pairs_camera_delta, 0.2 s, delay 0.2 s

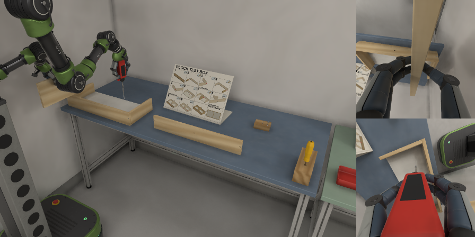R -331 -261 1668, 0 85 52, -70 37 -61, 35, tips 0 -27 145, 12 25 146, -12 25 146. L -726 -216 1676, 28 66 69, -85 -17 50, 8, tips 0 15 144, 12 -10 146, -12 -10 145. Base. Camera 905, -1 -86 -50

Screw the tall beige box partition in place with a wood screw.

R: position x=+0 y=-1 z=+0 grip=-15 thumb thumb_x=+0 thumb_y=+38 thumb_z=-18 index index_x=+0 index_y=-34 index_z=-15 middle middle_x=+0 middle_y=-35 middle_z=-16 | L: position x=+78 y=-41 z=+29 grip=-8 thumb thumb_x=+0 thumb_y=-34 thumb_z=-19 index index_x=+0 index_y=+34 index_z=-23 middle middle_x=+0 middle_y=+31 middle_z=-21 | base forward=+0 left=+0 turn_left=+0.0
